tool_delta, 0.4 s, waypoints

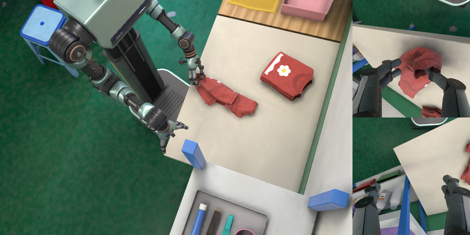R -251 1471 362, 14 98 -11, 64 0 77, 126, tips 0 -75 146, 12 74 147, -12 74 147. L -148 1650 718, 18 80 -58, 41 47 78, 47, tips 0 35 146, 12 -29 147, -12 -29 147. Base. Camera 1695, -15 94 30, 99 16 0

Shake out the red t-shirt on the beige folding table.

R500500500 L499496492497503501501t500497500i500497500m500498500
